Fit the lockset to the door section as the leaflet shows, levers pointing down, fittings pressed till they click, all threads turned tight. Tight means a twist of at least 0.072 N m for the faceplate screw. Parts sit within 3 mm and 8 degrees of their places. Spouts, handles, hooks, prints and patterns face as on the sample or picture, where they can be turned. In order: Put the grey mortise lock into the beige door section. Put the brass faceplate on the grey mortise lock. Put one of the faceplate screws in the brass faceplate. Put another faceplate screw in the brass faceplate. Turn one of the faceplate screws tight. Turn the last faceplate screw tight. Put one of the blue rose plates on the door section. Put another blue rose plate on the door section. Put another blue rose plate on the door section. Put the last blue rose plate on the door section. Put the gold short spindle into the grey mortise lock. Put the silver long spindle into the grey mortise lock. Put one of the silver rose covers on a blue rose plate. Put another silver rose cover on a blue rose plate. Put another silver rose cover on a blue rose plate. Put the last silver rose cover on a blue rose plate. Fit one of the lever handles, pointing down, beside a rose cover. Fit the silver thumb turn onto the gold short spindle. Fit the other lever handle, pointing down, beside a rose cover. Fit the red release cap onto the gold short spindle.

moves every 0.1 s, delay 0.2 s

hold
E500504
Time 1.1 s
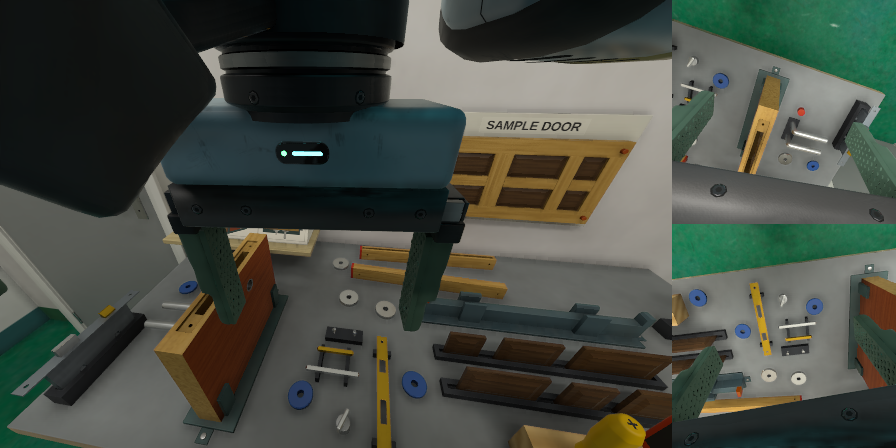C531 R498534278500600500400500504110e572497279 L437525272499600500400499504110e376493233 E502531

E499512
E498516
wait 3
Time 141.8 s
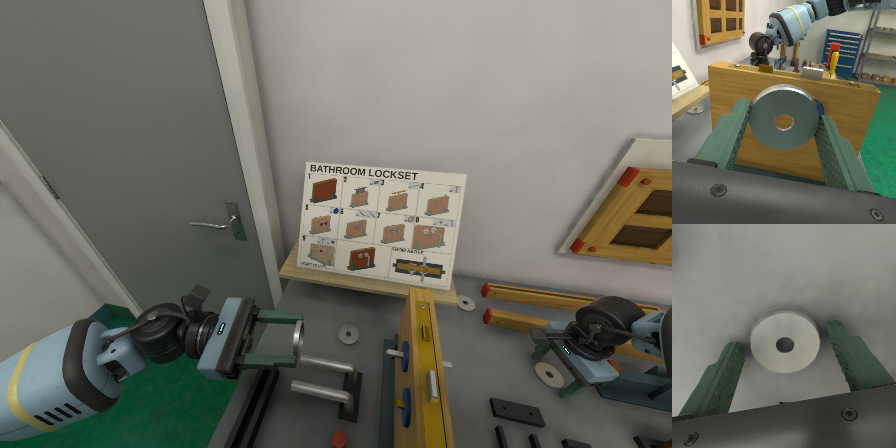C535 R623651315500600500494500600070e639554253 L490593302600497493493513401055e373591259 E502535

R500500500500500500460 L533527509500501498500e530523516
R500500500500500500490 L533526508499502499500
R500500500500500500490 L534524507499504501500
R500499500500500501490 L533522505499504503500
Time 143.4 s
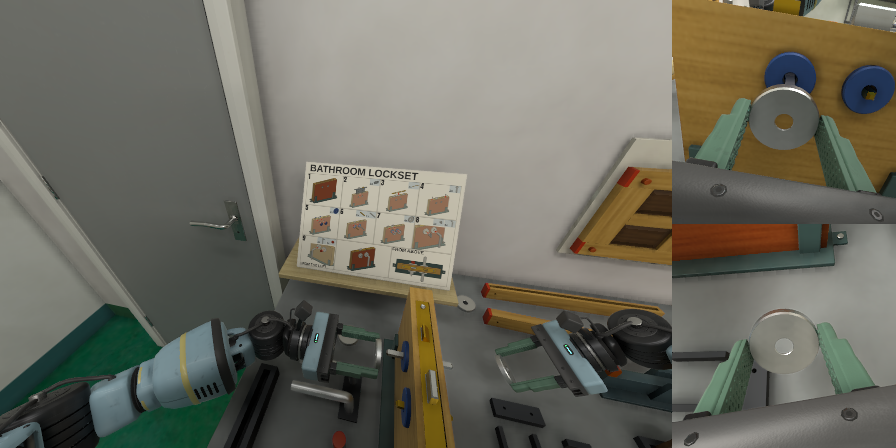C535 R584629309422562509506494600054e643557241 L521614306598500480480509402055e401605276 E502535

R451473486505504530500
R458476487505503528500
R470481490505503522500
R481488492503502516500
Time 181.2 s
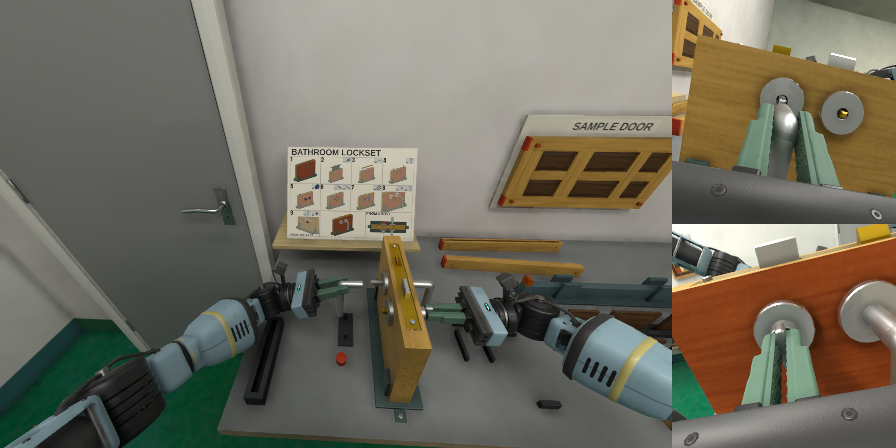C535 R546608328400500504504499600007e626587257 L508611347595468497497501400019e418604285 E502535

R470500500e493504507
Re493505507
R495499501500500499500 L495500501 B500500500
hold
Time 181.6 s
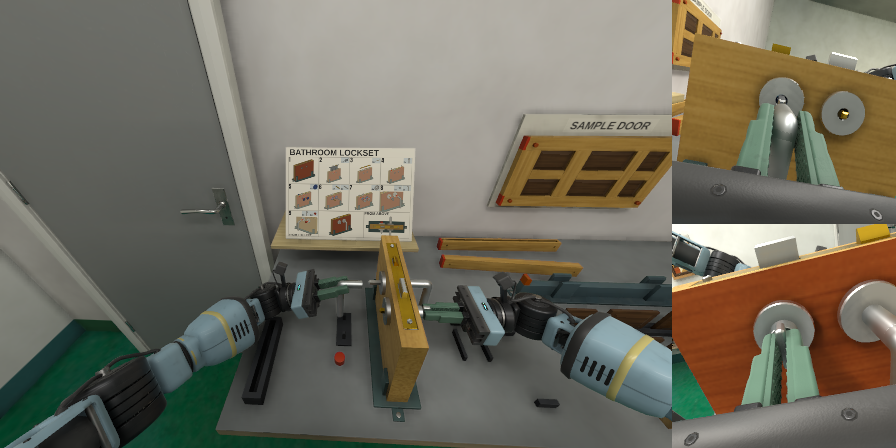C535 R545609328400500504504499600007e626586258 L508611347595468497497501400019e417604286 E502535

hold
hold
hold
hold
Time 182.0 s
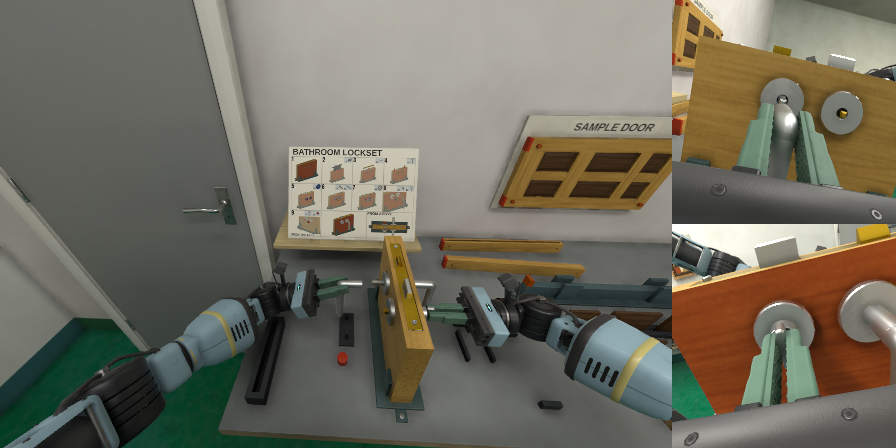C535 R548608328400500504504499600007e628586256 L508611347595468497497501400019e419604285 E502535

R495499501
R497499501
hold
hold
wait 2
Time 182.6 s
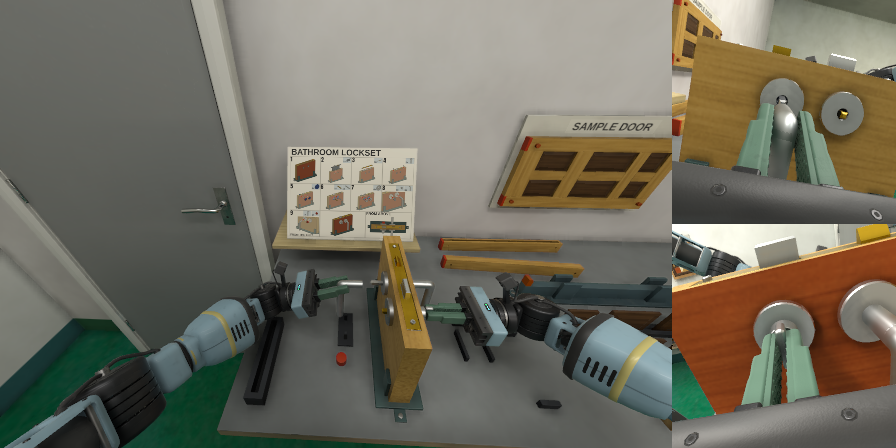C535 R547608328400501504504499600007e628586257 L508611347595468497497501400019e419604285 E502535

hold
L508496500500501500500
L517493500500503500500
L520494499
L516498499
L513500500
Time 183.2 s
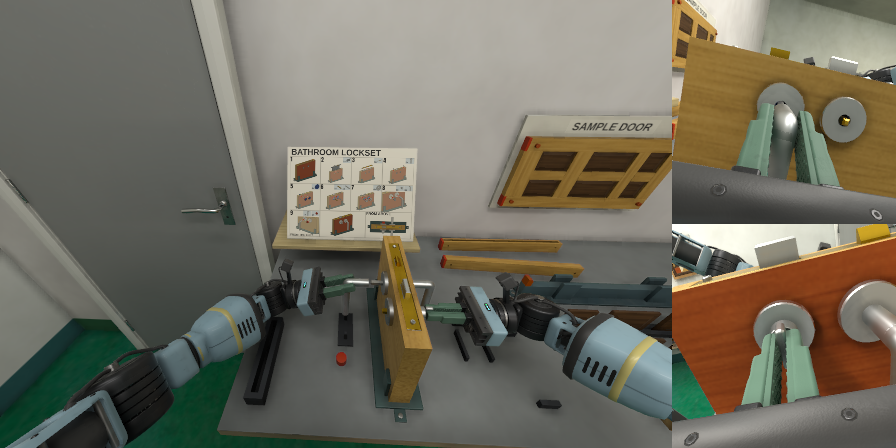C535 R547608328400501504504499600007e628586257 L514609347595468494494501400019e423603287 E502535

L513499500
L512499500
L510500499
L506500500
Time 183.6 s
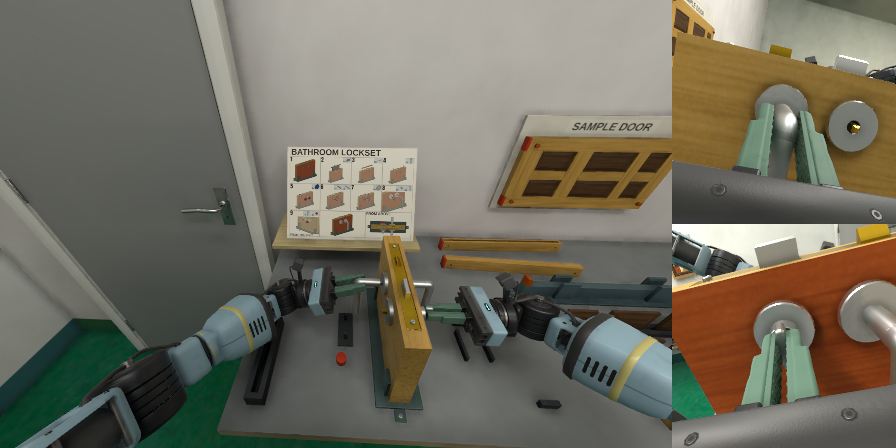C535 R547608328400501504504499600007e628586257 L520609347595468494494501400019e427603288 E502535

hold
hold
L512499500
L518500499
L521500499
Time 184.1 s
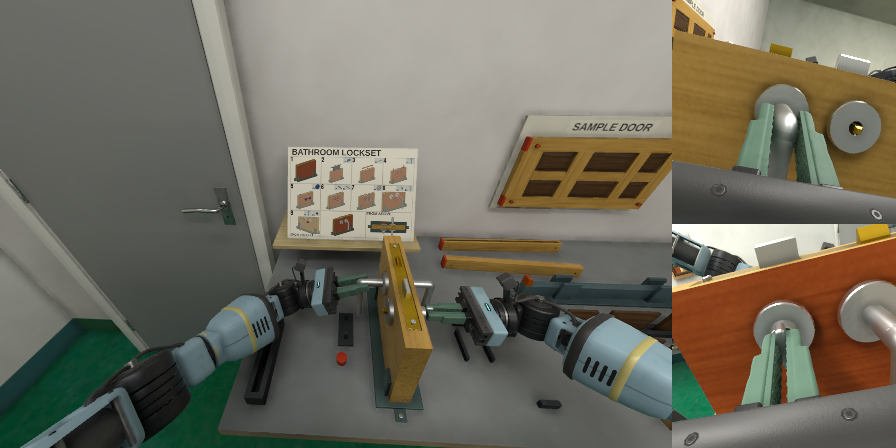C535 R547608328400501504504499600007e628586257 L520609347594468494494501400019e428603288 E502535

L523500499
L523499499
hold
hold
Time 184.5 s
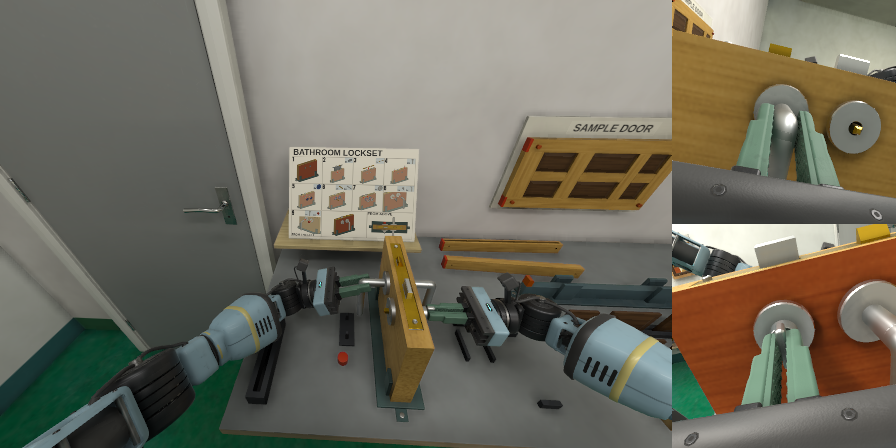C535 R549608328400501504504499600007e629586257 L522609347594467494494501400019e431603289 E502535

L511500500
L501499500
L500499500
hold
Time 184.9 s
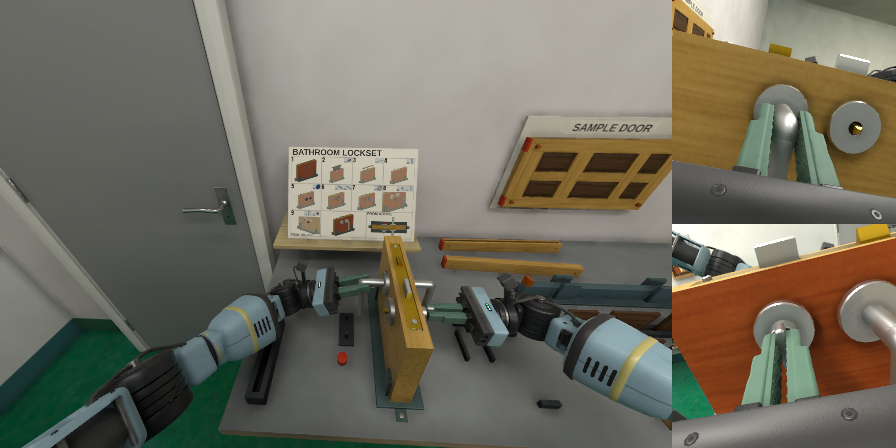C535 R547608328400501504504499600007e628586257 L520609347594468494494501400019e428604287 E502535

hold
hold
hold
R499499501 L500500500500500501518
R500499501 L498500500
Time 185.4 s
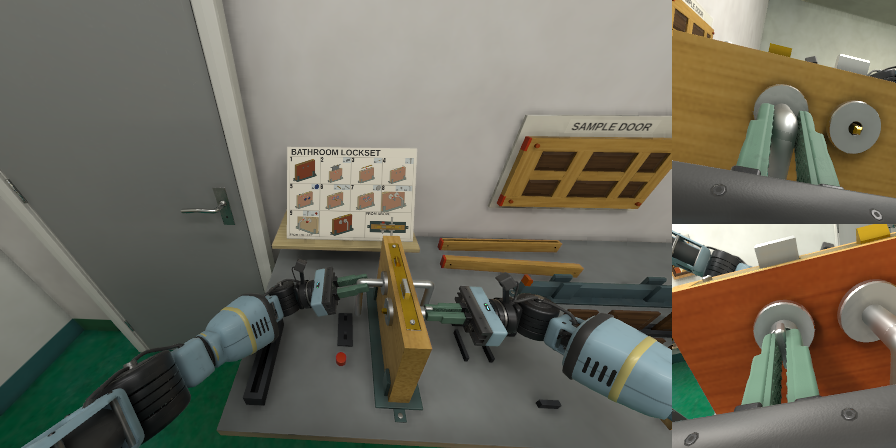C535 R547608328400501504504499600007e628586257 L520609346594468494494501400019e428604287 E502535

R501499501 L486500501
R502499501 L474502501500499502518
L469506499503497509500
R502499501 L471510497507494517500e450489493
